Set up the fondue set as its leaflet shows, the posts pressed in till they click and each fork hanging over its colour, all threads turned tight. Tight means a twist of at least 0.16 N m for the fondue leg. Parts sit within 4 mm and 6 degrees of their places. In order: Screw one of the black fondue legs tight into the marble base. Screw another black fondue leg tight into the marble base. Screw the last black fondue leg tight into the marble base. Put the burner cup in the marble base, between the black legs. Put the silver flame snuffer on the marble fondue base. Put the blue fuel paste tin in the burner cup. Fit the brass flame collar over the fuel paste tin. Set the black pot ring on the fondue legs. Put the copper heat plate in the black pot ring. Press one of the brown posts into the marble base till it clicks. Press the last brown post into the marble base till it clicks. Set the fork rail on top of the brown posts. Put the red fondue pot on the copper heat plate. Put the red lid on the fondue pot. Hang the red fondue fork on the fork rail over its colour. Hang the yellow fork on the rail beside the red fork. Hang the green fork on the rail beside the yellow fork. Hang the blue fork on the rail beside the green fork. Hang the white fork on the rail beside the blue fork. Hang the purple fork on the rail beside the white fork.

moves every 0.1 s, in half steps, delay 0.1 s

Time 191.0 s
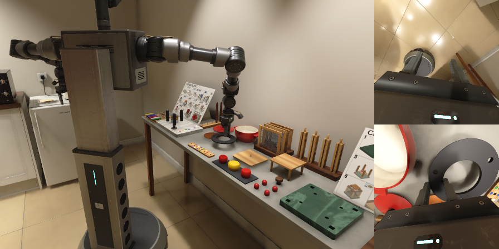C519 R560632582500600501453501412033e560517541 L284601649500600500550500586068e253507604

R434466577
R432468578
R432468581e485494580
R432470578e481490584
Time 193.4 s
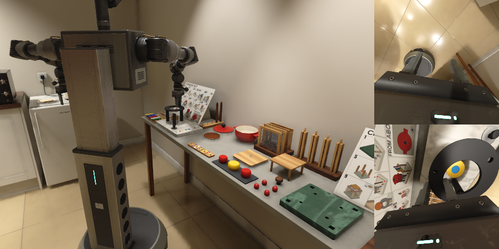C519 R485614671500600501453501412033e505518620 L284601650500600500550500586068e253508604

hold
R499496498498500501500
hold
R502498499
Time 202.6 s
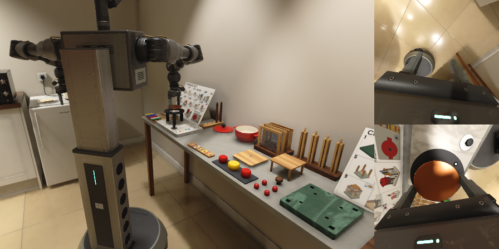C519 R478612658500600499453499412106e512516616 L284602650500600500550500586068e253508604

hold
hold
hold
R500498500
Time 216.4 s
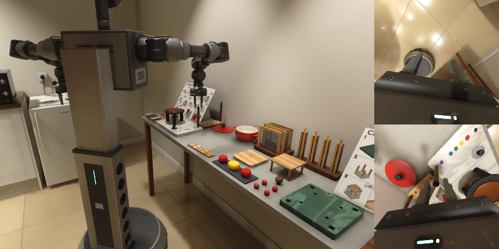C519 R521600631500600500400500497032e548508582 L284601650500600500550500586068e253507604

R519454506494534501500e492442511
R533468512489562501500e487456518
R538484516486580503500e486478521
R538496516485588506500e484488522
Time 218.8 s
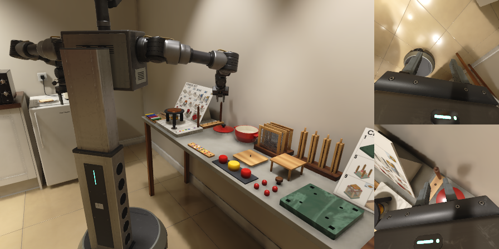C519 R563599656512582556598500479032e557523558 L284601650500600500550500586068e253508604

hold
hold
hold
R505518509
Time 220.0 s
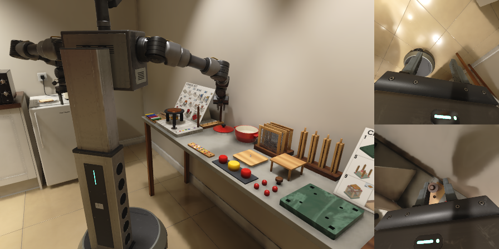C519 R567619669513582556597500477032e547536575 L284601650500600500550500586068e253508604

hold
hold
hold
R500500500502500499468
hold
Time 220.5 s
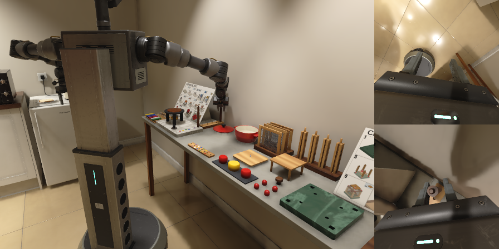C519 R567620669513582556597500477032e546536575 L284601649500600500550500586068e253508604

hold
hold
hold
hold
R499488498
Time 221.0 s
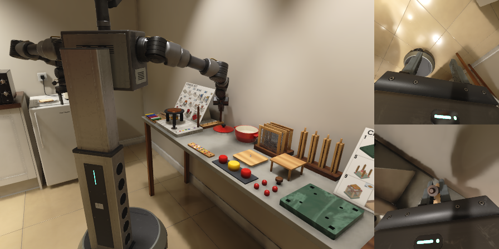C519 R567620669513582556597500477015e546536575 L284601649500600500550500586068e253508604

R499466498
R499440498500498500500e520458490
R496420497e522450486
R483402493498494501500
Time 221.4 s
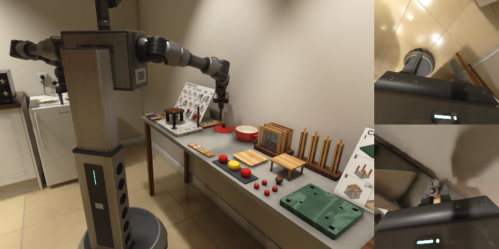C519 R567611669513582556598499478015e550529572 L284601650500600500550500586068e253508604

R463394485498490501500
R439406473500486500500
R410432461500484500500
R391462451498482501500
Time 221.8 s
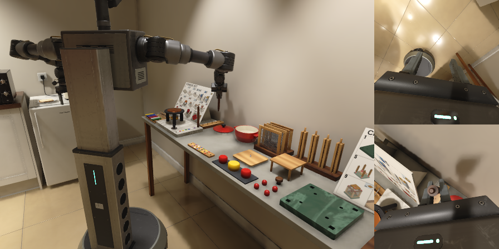C519 R557591665509582557599499485015e555520564 L284601650500600500550500586068e253508604

R386484445498484501500e512490467
R386498437500484500500e510492468
R387500430500482500500
R390500422499482503500
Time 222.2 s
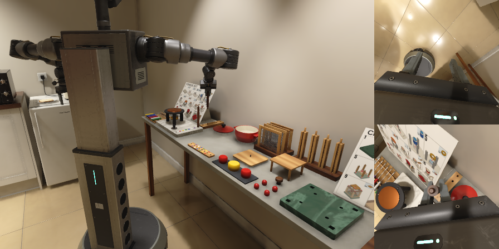C519 R533587653503582558600499497015e558519557 L284601650500600500550500586068e253507604

R392500419499482503500
R396502417498482501500
R397502414498482501500
R399508415498484501500
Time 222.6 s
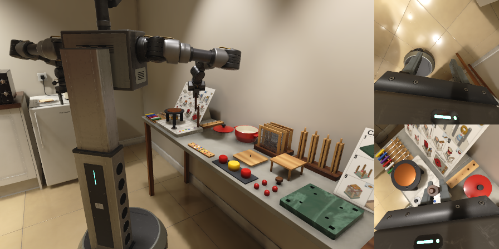C519 R511587635495582557599499510015e558520553 L284601649500600500550500586068e253508604

R399520415498484501500
R404538419500482500500e492532515
R415562427500482500500
R432580443499484503500
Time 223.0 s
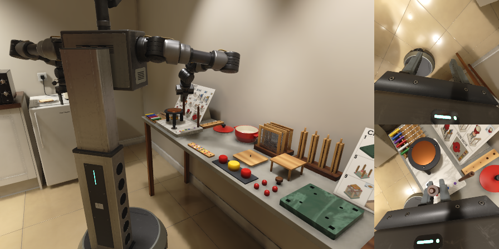C519 R491593618488582556597499522015e557527555 L284601649500600500550500586068e253508604

R455588460499488503500
R477582478
R493562490
R501538497502498499500
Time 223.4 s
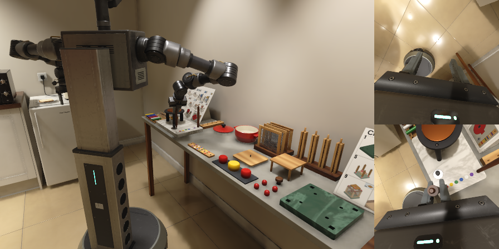C519 R482610610484582554596500529015e554541546 L284601649500600500550500586068e253508604

R501516502
hold
hold
hold
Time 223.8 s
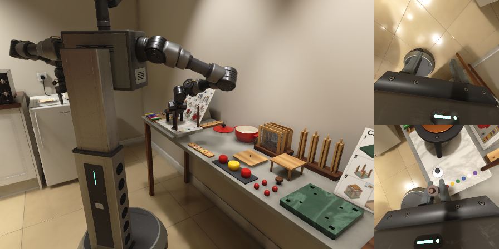C519 R482614611484582555596499530015e554542545 L284601650500600500550500586068e253508604

R500496500498500501500
hold
R498504501498500501500
R498514501
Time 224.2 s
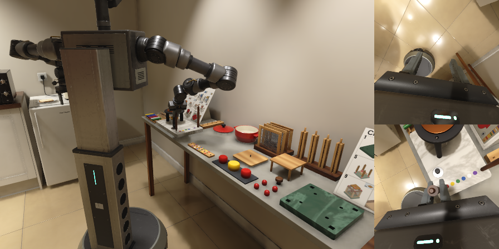C519 R482614611483582554596500529015e554542546 L284601649500600500550500586068e253508604

R500516500
R502516499
R502516499
R499516498
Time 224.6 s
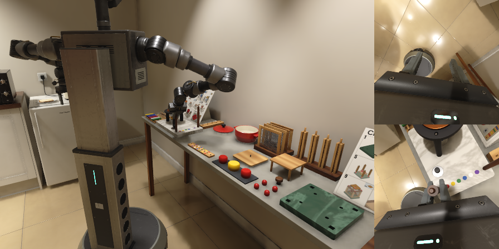C519 R482617611483583554596500530015e553544544 L284601649500600500550500586068e253508604

R500510500
R500504500
hold
hold
R500500500500500500513
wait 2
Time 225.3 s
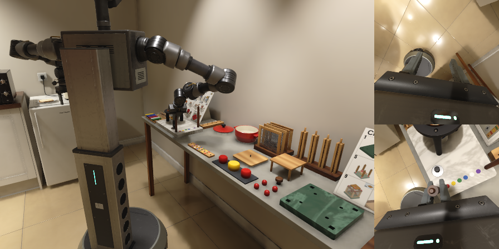C519 R482618611483582554596500529015e552545544 L284601649500600500550500586068e253508604

hold
hold
hold
R498502496493500499500
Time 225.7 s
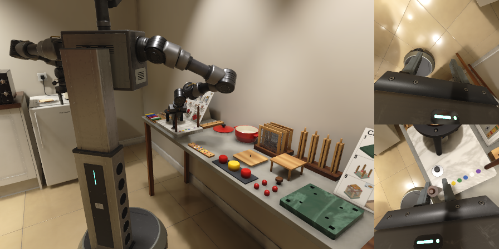C519 R482619611483583554596500529028e552545544 L284601649500600500550500586068e253508604

R497504495479500495500
R499506494469498492500
R506506495460500487500
R509506491453500484500
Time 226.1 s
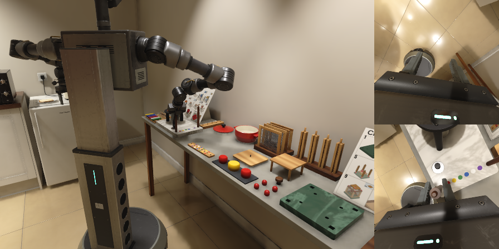C519 R481620609486590540595502530028e550542563 L284601649500600500550500586068e253508604

R511504490452500482500e450462639
R509504486453500484500e450454621
R508500489461502486500e457454595
R505500493472502490500e465462568
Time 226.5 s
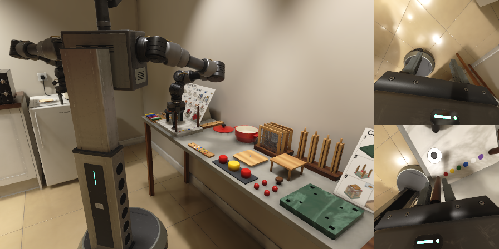C519 R483621607496600509595501530028e540534587 L284601650500600500550500586068e253508604

R503500496486500494500e481478537
hold
hold
hold
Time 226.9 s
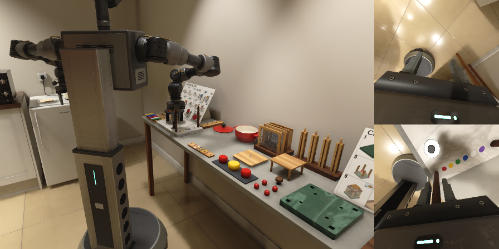C519 R483620607500600500596500529028e538531591 L284602650500600500550500586068e253508604

R500500500500500500472
hold
hold
hold
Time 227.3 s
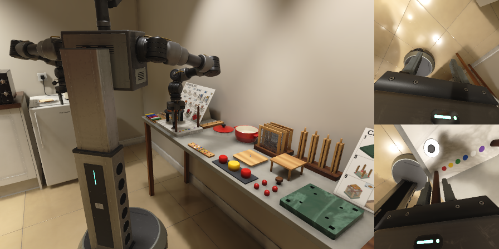C519 R483620607500600500596500529020e538531591 L284601650500600500550500586068e253508604

hold
hold
hold
R500506500
R500514500e497498504
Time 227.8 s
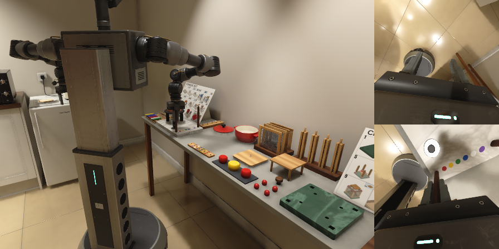C519 R483620607500600500596500529015e538531591 L284601649500600500550500586068e253508604

R502520499e496498505
R502528499e497502504
R502534499
R502536499
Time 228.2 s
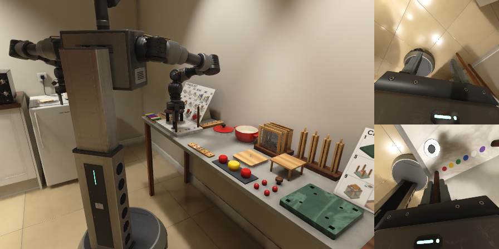C519 R483622607500600500596500530016e537529592 L284602649500600500550500586068e253508604

R502534499
hold
hold
hold
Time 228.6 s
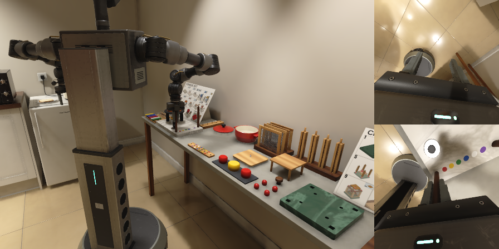C519 R483622607500600500596500530015e537529592 L284602649500600500550499586068e253508604

R504524498
R504514498
R502504499
R502496499
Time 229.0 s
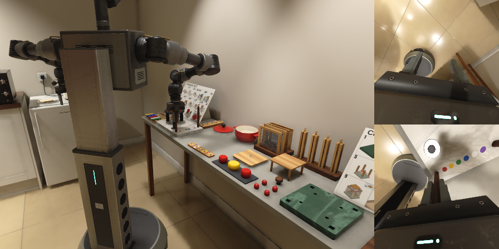C519 R483622607500600500596500530015e537529593 L284602649500600500550500586068e253508604

R502494499
hold
hold
hold
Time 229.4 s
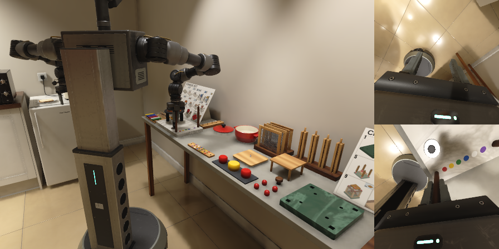C519 R483622607500600500596500529015e537529592 L284601650500600500550500586068e253508604

R502494499500500500540
R502494499500500500540
R502494499499500498540
R499498498497500499531
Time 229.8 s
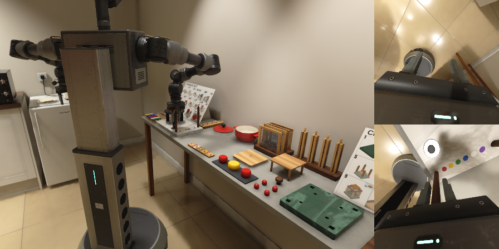C519 R483621607500600500596500529044e538528592 L284601649500600500550500586068e253508604

hold
R500502500500500500500
R500498500
R500478500e502474508
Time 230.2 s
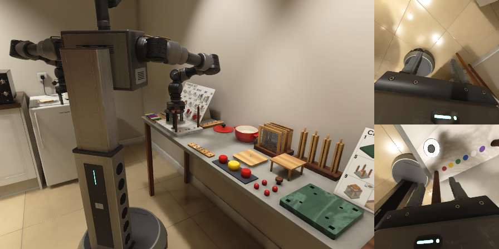C519 R483621606500600500596500529060e537528593 L284601650500600500550500586068e253508604

R500456500e501450515
R500446500e503440514
R500444500e500438513
R500442500e499436512
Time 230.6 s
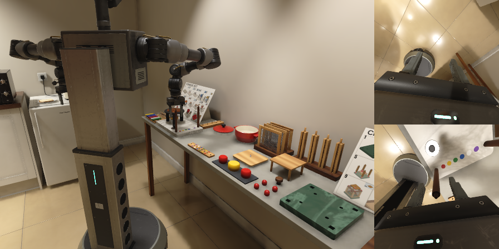C519 R483610607500600500596500529060e538517596 L284601650500600500550500586068e253507604

R502442499e501440506
R502442499e503446501 Le500502500
R503446496500498500500e500442500
R513466477500482500500e511456486
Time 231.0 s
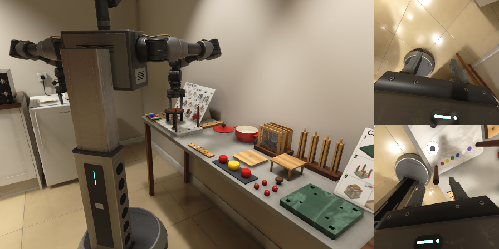C519 R484598606500600500595500530060e538504596 L284601650500600500550500586068e253508604

R527488457500462500500e527478466 Le500500500
R537512445498438501500e537508454
R538522447498420501500
R537532445498412501500
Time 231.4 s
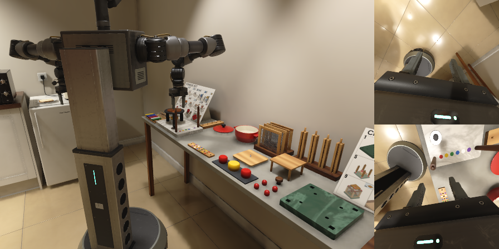C519 R490599596500600500575501566060e544504588 L284601649500600500550500586068e253507604

R532532449500412500500
R531532450500408500500
R530532453500410500500
R531534452500410500500e527530439
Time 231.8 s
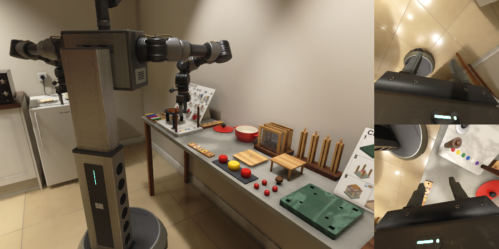C519 R497606586500600499518501598060e552512575 L284601650500600500550500586068e253507604

R531534452500410500500
R531532452500410500500
R531534452500410500500
R531534452500408500500
